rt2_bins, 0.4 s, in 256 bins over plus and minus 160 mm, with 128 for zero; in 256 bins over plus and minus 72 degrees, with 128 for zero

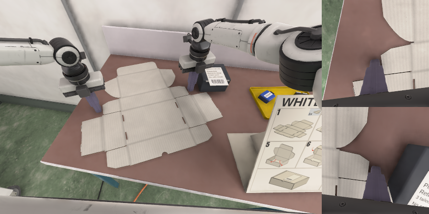R 620 -109 12, 0 0 -100, 34 -94 0, 0. L 481 280 12, 0 0 -100, 34 -94 0, 0. Head 3 53. Camera 142 3 494, 60 3 -80, 5 -100 0

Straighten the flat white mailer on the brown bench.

0 128 129 131 128 128 128 253 129 126 131 128 128 128 254 128 128
